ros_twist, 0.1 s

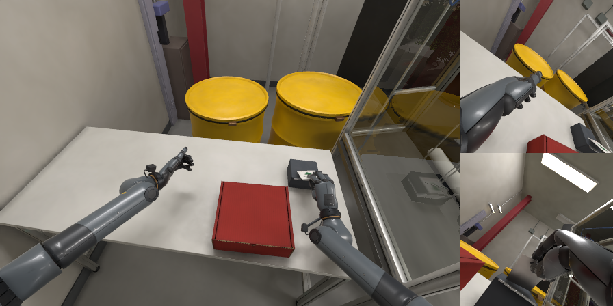R 639 -247 137, 91 13 -40, 39 6 92, 0, tips 17 42 122, 24 54 124, 6 55 124, -13 47 120. L 604 200 179, 30 -91 -30, -92 -36 18, 0, tips 67 -95 79, 27 -81 104, 6 -85 111, -16 -78 105. Base. Head 7 46. Camera 130 10 769, 69 8 -72, 12 -99 0

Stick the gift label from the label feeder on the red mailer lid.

right_twist: {linear: {x: -0.012, y: 0.003, z: 0.021}, angular: {x: 0.00, y: -0.07, z: 0.00}}
right_gripper: {position: 0.000}
right_thumb: {thumb_x: 0.000, thumb_y: 0.000, thumb_z: 0.000}
right_index: {index_x: 0.000, index_y: 0.000, index_z: 0.000}
right_middle: {middle_x: 0.000, middle_y: 0.000, middle_z: 0.000}
right_ring: {ring_x: 0.000, ring_y: 0.000, ring_z: 0.000}
left_twist: {linear: {x: 0.000, y: 0.000, z: 0.000}, angular: {x: 0.00, y: 0.00, z: 0.00}}
left_gripper: {position: 0.000}
left_thumb: {thumb_x: 0.000, thumb_y: 0.000, thumb_z: 0.000}
left_index: {index_x: 0.000, index_y: 0.000, index_z: 0.000}
left_middle: {middle_x: 0.000, middle_y: 0.000, middle_z: 0.000}
left_ring: {ring_x: 0.000, ring_y: 0.000, ring_z: 0.000}
cmd_vel: {linear: {x: 0.000, y: 0.000}, angular: {z: 0.00}}
head: {pan: 0.00, tilt: 0.00}
